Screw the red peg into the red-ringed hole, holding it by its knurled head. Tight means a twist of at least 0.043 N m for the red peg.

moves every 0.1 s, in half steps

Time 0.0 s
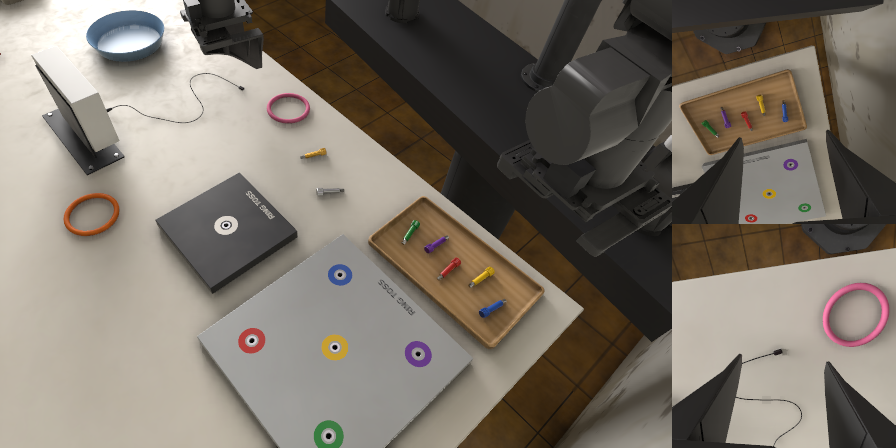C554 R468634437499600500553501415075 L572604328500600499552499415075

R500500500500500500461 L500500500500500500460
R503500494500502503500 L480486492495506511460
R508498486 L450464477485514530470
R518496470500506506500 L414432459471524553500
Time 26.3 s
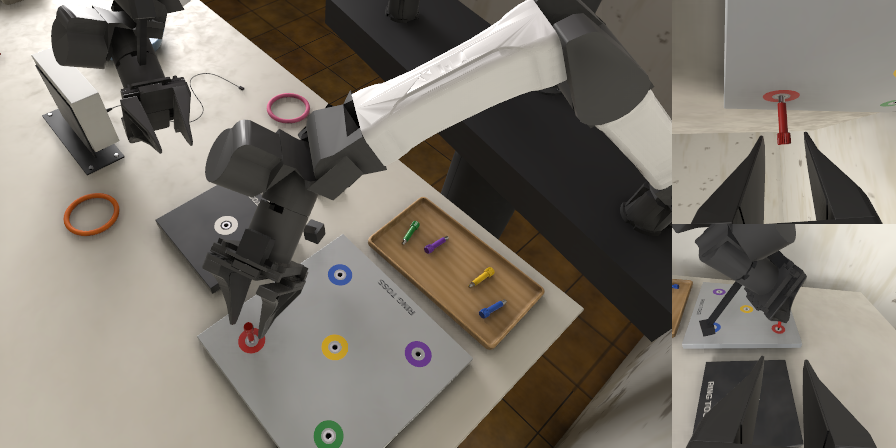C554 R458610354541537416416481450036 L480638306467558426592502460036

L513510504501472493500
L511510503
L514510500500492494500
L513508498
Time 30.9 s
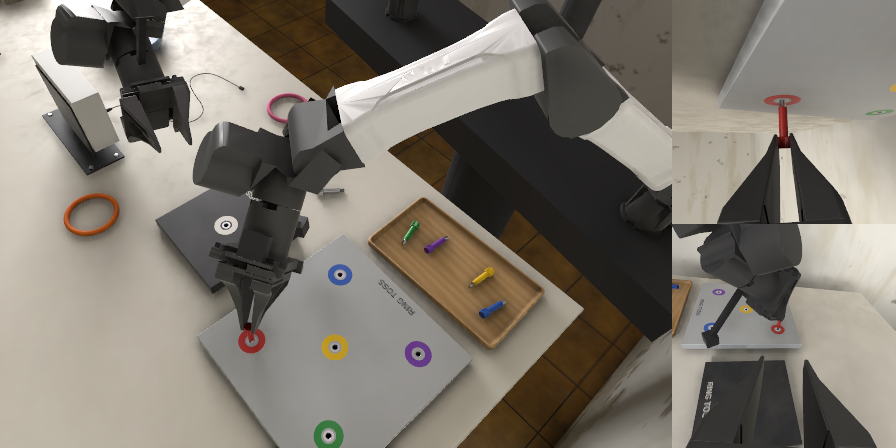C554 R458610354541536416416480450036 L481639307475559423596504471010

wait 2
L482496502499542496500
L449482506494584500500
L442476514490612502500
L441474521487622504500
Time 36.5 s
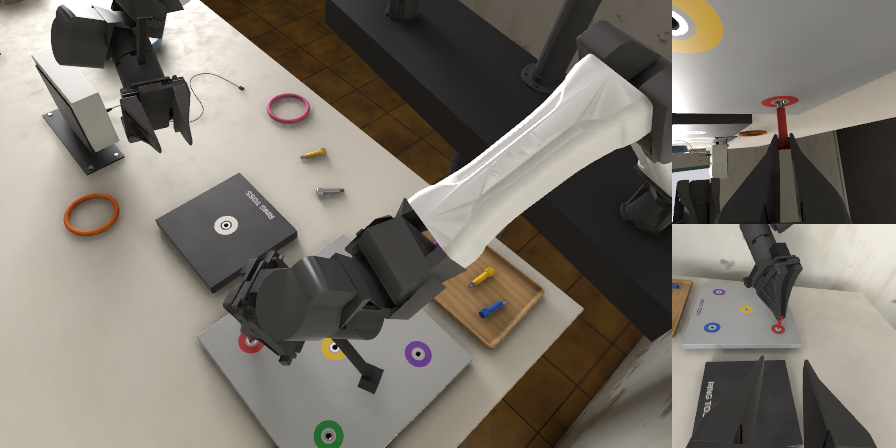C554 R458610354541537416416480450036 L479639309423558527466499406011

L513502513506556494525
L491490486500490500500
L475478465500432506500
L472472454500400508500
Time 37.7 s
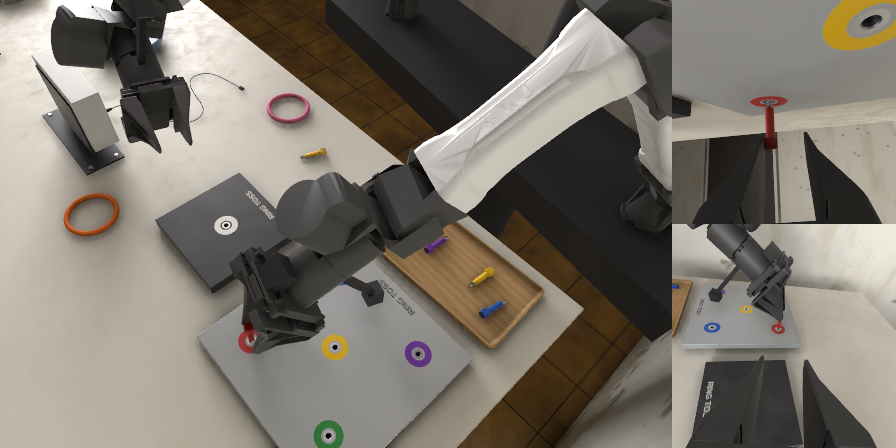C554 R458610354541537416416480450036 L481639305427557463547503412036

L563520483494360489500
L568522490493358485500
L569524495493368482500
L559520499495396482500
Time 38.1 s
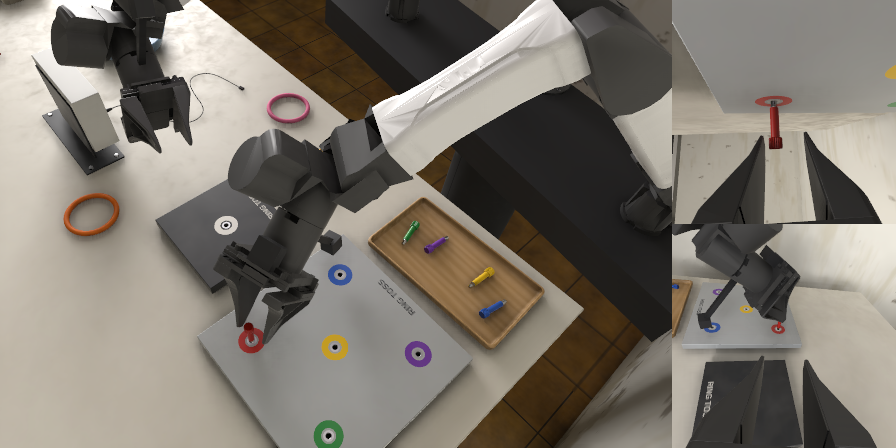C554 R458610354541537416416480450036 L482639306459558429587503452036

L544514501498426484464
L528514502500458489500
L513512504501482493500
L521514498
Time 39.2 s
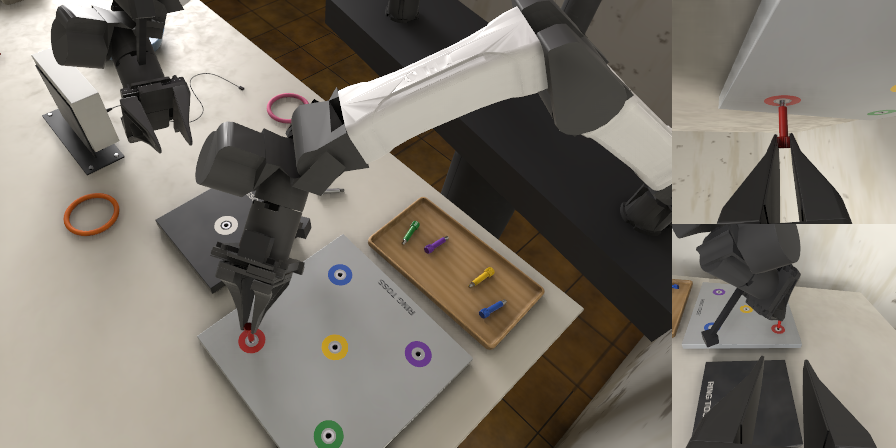C554 R458610354541537416416480450036 L481639306471558424594504467011

L445478511490610502500
L442476519486622503500
L445474525486622509500
L448474531485620513500
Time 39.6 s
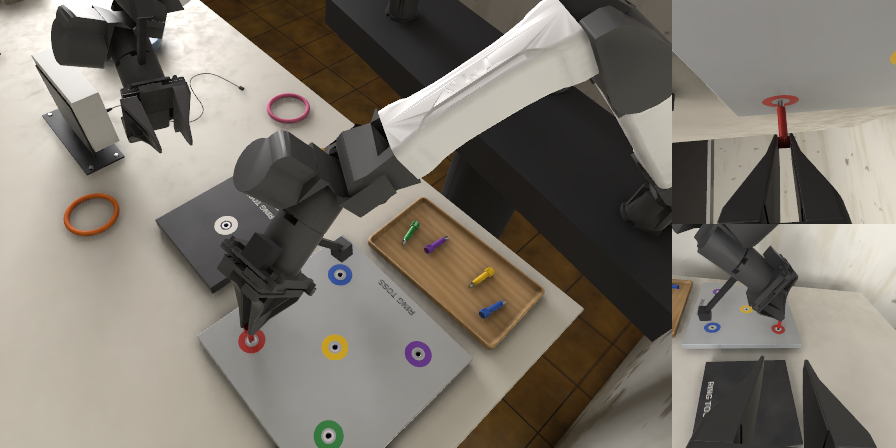C554 R458610354541537416416480450036 L480639307443559443570499428011

L457478536489620514500
L467482543490620513500
L478488548495620511500
L490496554497622509500
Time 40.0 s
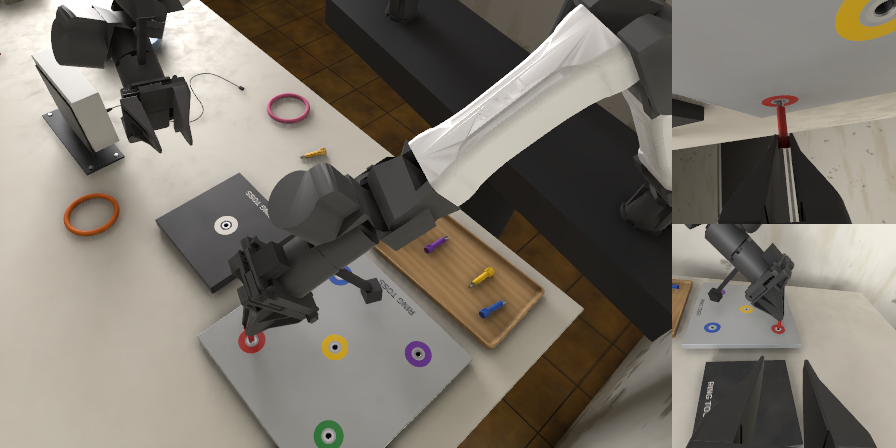C554 R458610354541537416416480450036 L479639308423558474530498405011

L509510559506636503500
L531522563513650498500
L541524559517652494500
L545518552517638494500
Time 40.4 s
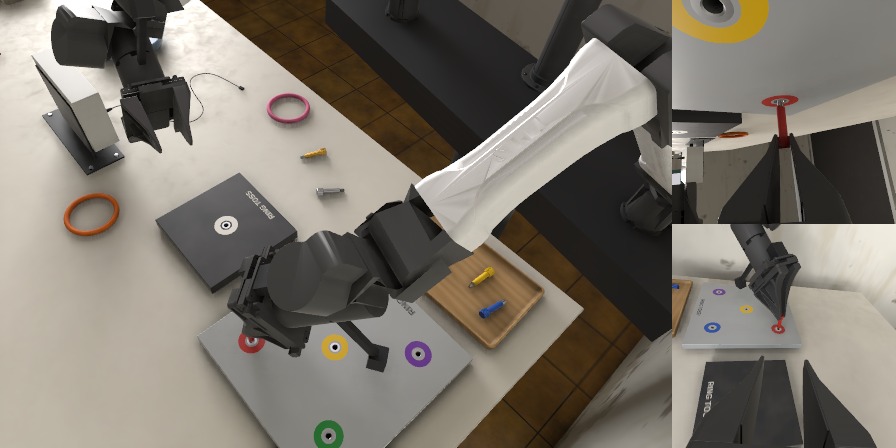C554 R458610354541537416416480450036 L479639309422558522473499404010

L529512533511602494500
L509504511506556497525
L487490485501490501500
L470476462500432506500
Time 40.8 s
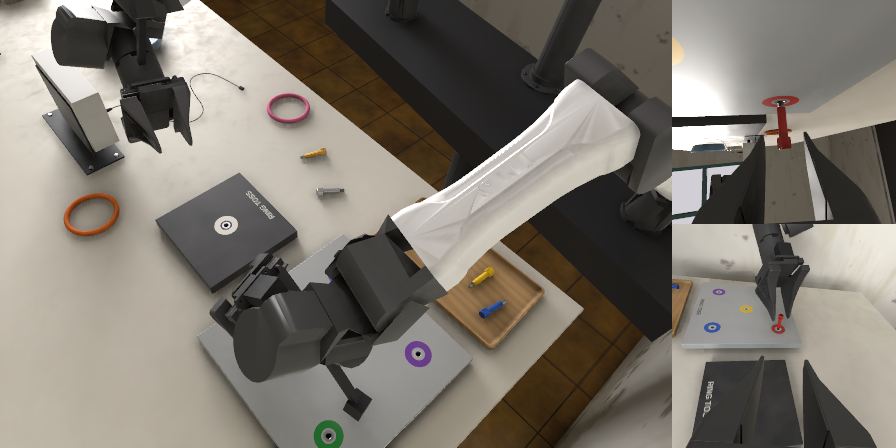C554 R458610354541537416416480450036 L480640309431558542448501415035

L471472452502398510500
L464460443499384516500
L468458438499384521500
L476460441502386521500
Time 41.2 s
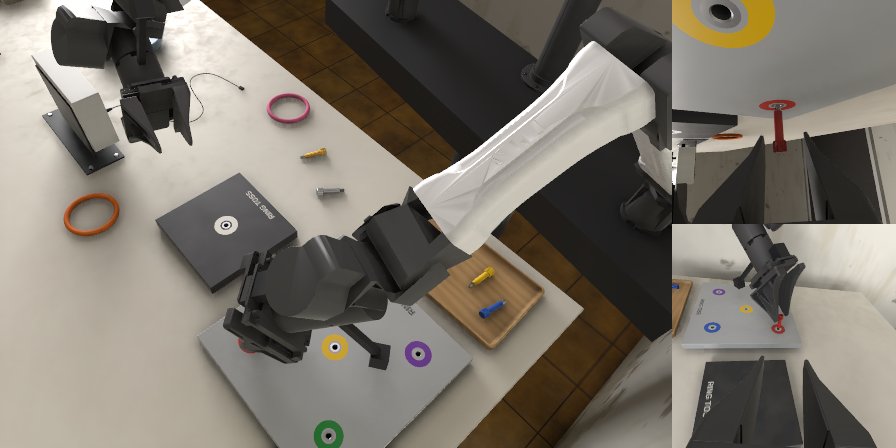C554 R458610354541537416416480450036 L480639307420559508491502400035

L494470449500388517500
L508480457502388513500
L522490463500388508500
L532496467499386504500
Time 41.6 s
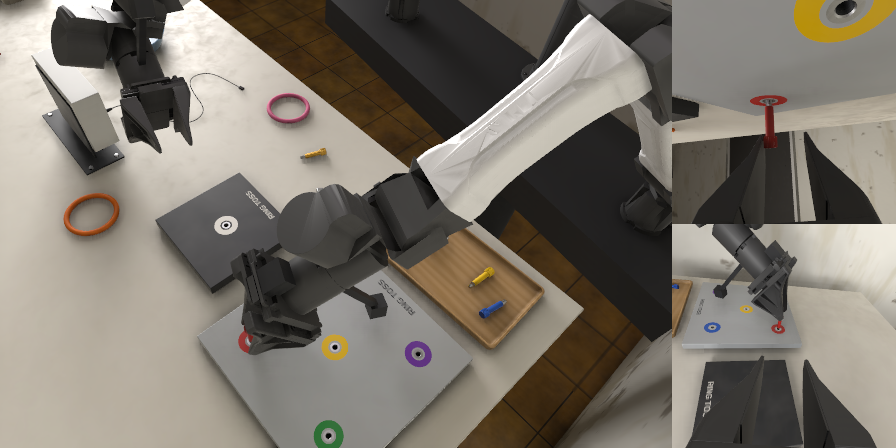C554 R458610354541537416416480450036 L480639304423557471537503407036

L548510474497372497500
L563520483494360489500
L566522489493358485500
L569524495493368482500
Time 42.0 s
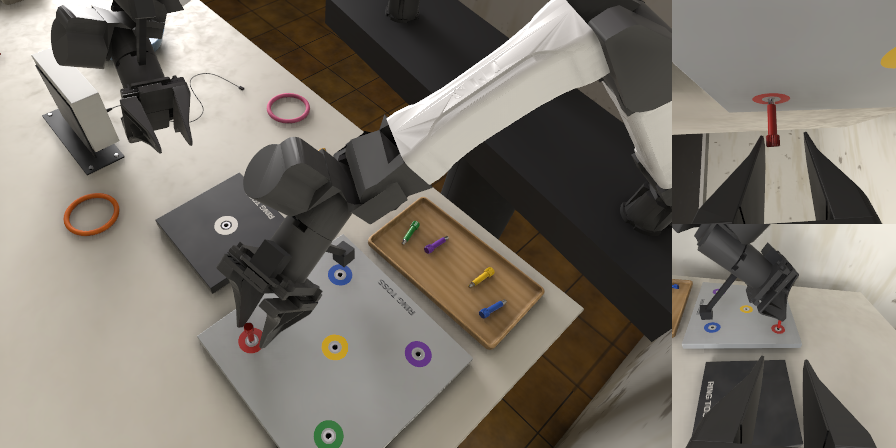C554 R458610354541537416416481450036 L481639305450558435580503440035

L558520500495396482500
L542514502498426484464
L527512504500458489500
L513512504501482493500
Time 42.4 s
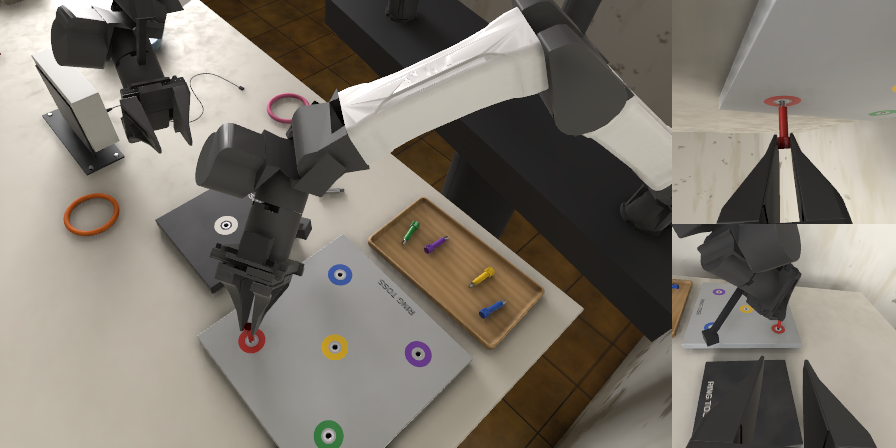C554 R458610354541537416416481450036 L481639306474559423595504470011

L520512500500494489500
hold
hold
L483496503497542494500
L455482509494584500500
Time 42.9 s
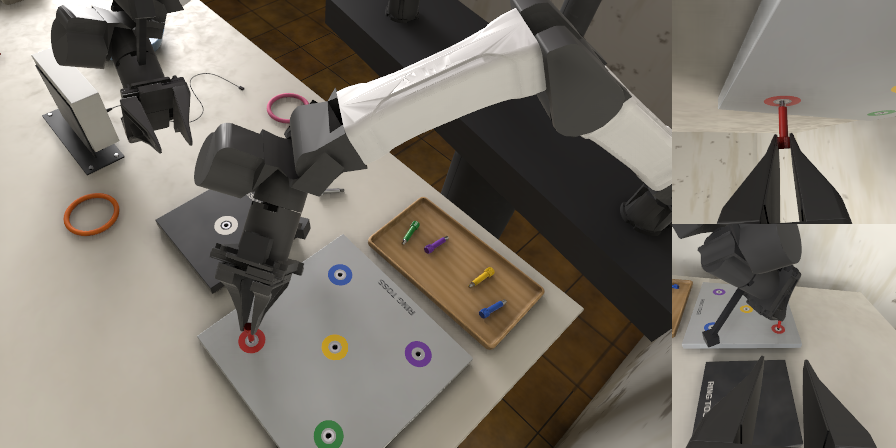C554 R458610354541537416416481450036 L481639306472558424595504468011

L447476515490612502500
L447476521486624503500
L448474528485622507500
L451472533483620512500
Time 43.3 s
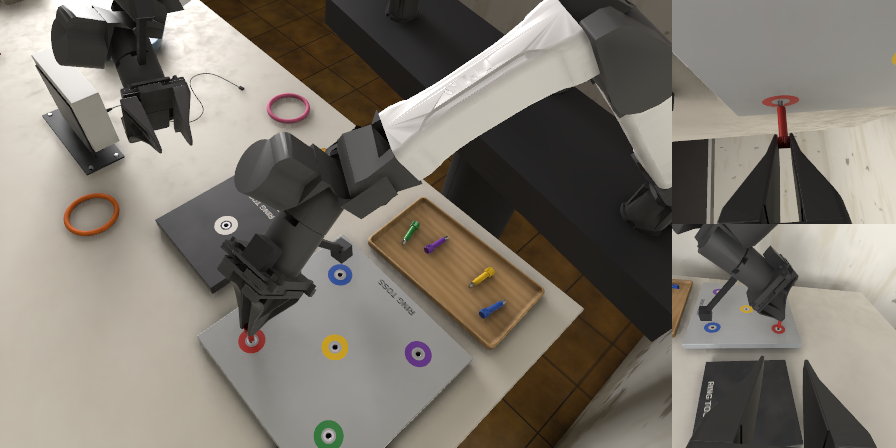C554 R458610354541537416416481450036 L480639307445559441574500432011

L460478539487618513500
L471484541492618511500
L481490546494618509500
L492498551497622506500
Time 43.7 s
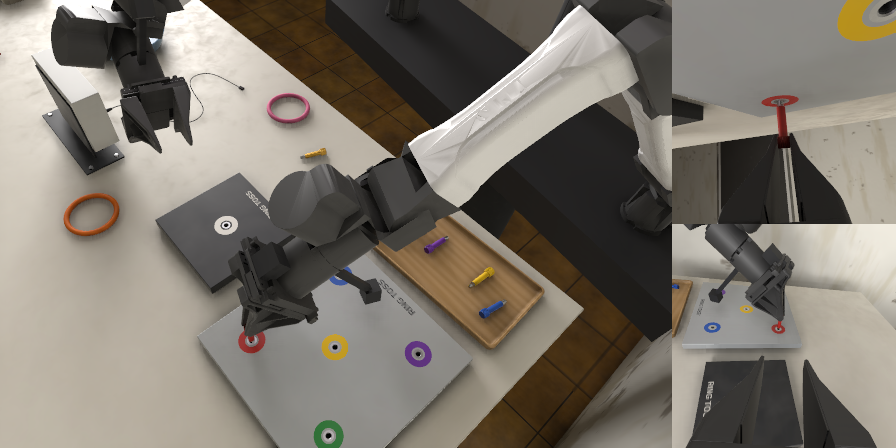C554 R458610354541537416416481450036 L479639308422558474531499405011

L514510558504636501500
L532520562511650497500
L543522559517652494500
L548518552518638493500
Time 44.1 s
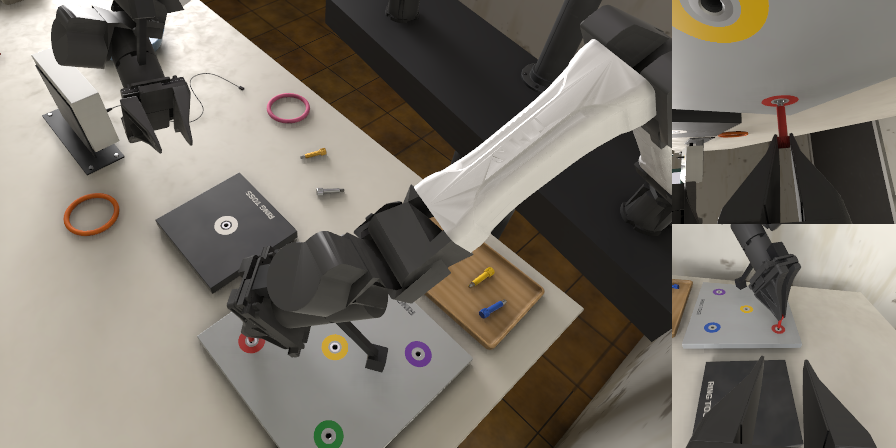C554 R458610354541537416416481450036 L479639309421558522473499404010

L533510532511602494500
L513502510506556494525
L491490483500490500500
L475478459500432506500
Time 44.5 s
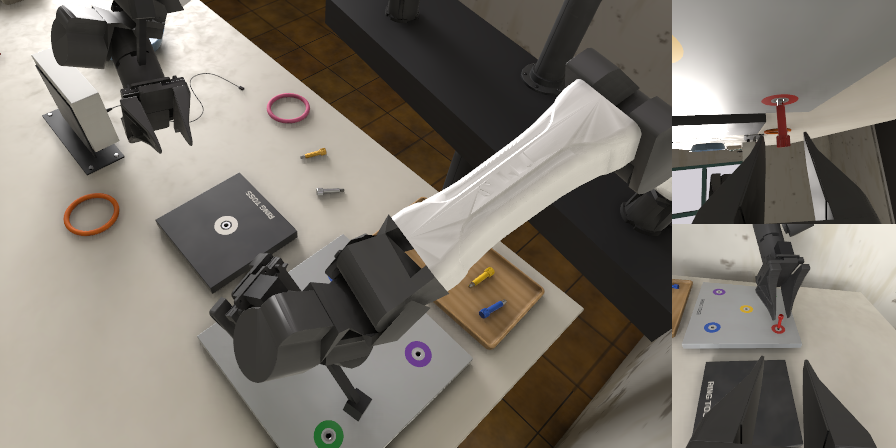C554 R458610354541537416416481450036 L480639309431558542448501414035

L474476452500400508500
L467462443499384516500
L465456441499382521500
L476460444500386523500
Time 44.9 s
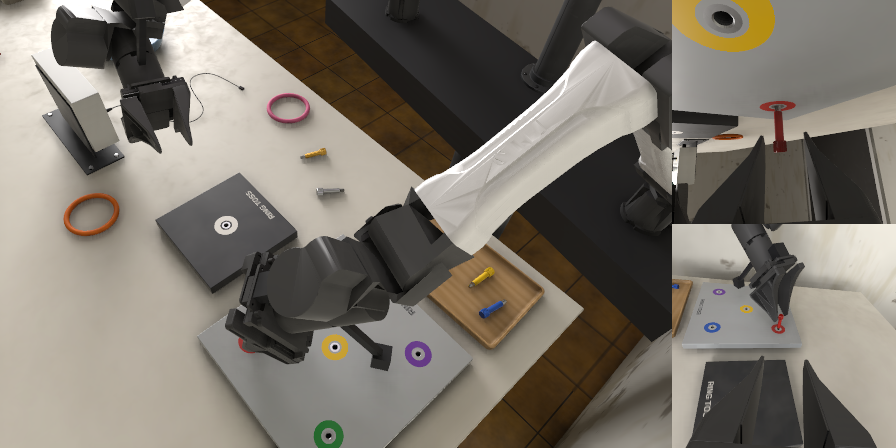C554 R458610354541537416416481450036 L480639307420559508491502400035

L491468449502388518500
L506478456502388513500
L519488463500388508500
L531496466500386503500
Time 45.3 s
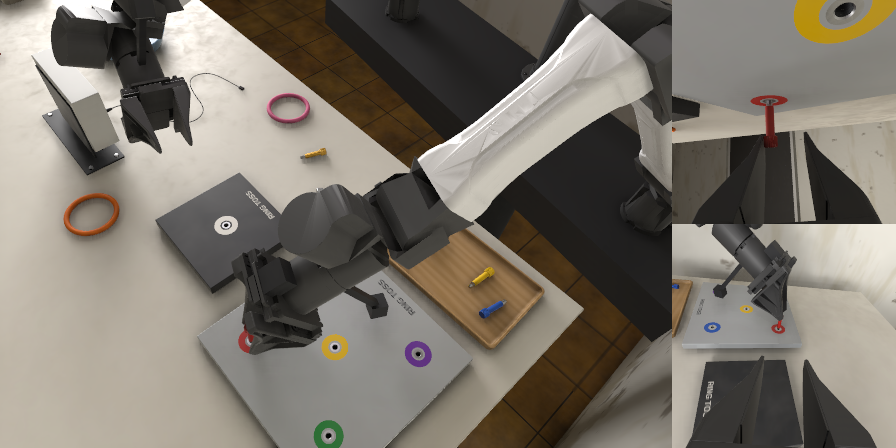C554 R458610354541537416416481450036 L481639305423557472537503407036

L549510472496372496500
L565520482494360489500
L568524488493358485500
L568524493493368482500
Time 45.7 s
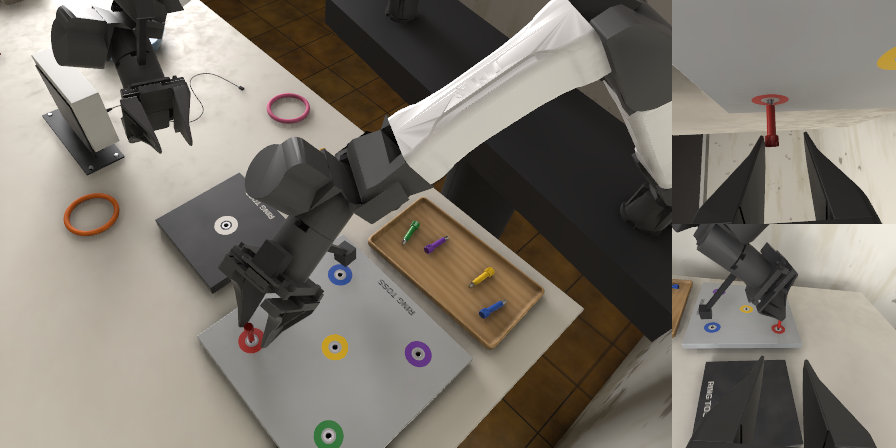C554 R458610354541537416416481450036 L482639305450558436580503440035

L555518501494396483500
L541512504497426486464
L527512504500458489500
L513512504503482491500
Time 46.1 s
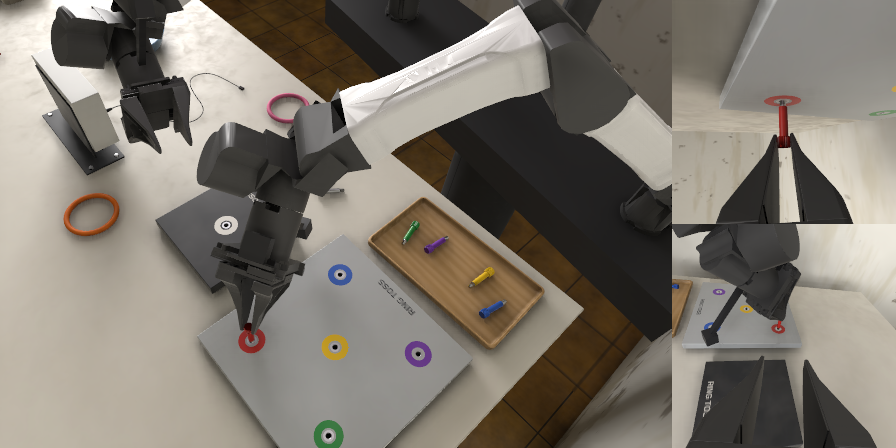C554 R458610354541537416416481450036 L481639306473558423595505470011

L521512498498494487500
hold
hold
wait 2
L483496503497542494500
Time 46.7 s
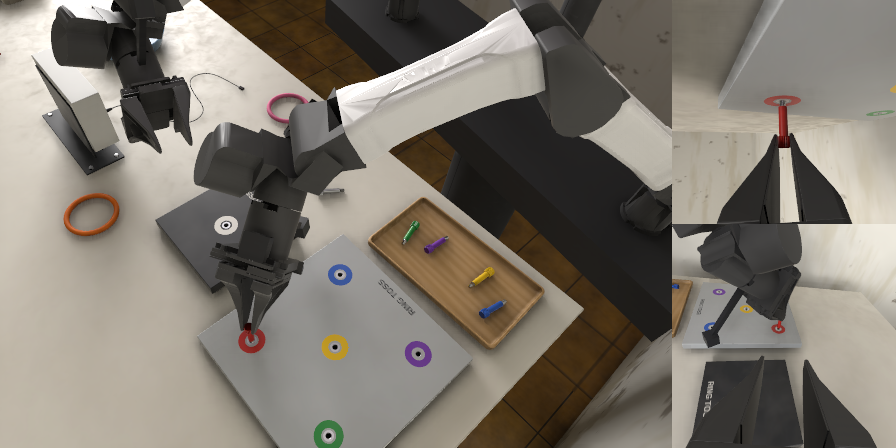C554 R458610354541537416416481450036 L481639306474558423596504471011

L453480508494584500500
L447476515490610502500
L447474521487622502500
L447472526485622507500
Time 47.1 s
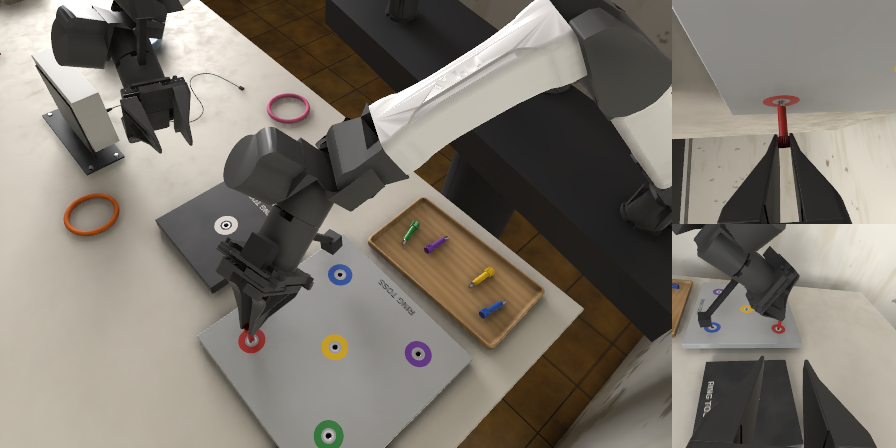C554 R458610354541537416416481450036 L480639307449559437578500437011

L450472532485620513500
L460476536487618513500
L471482541490618513500
L481488546493620510500
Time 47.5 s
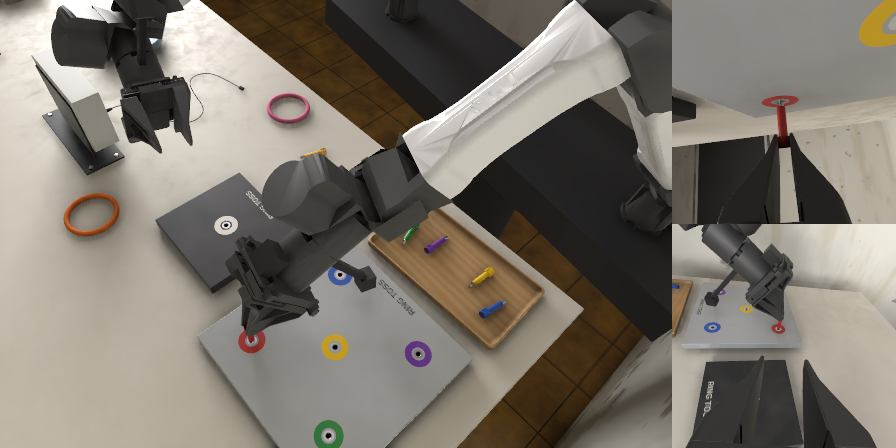C554 R458610354541537416416481450036 L479639308426558466541499409011

L492496551496622507500
L514510558504638501500
L534522560511650497500
L545522557515652493500
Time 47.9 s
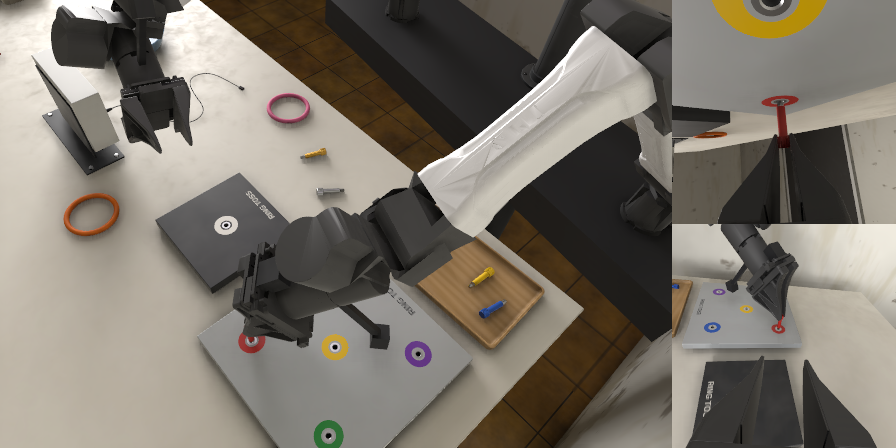C554 R458610354541537416416481450036 L479639308419557508489498401011

L546518550517638491500
L532510531513602493500
L513502507506556494525
L491492483500490500500
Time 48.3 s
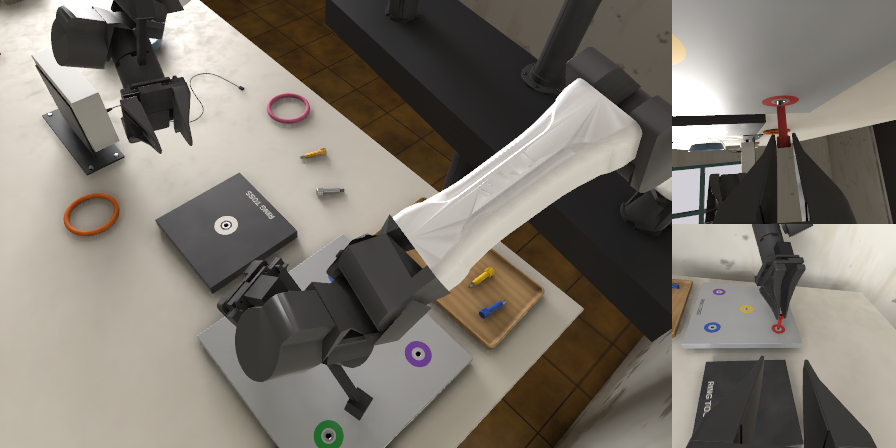C554 R458610354541537417416481450036 L480639309431558544446500416027

L473480462499432507500
L471476455500398508500
L462462444499384516500
L464456437498382523500
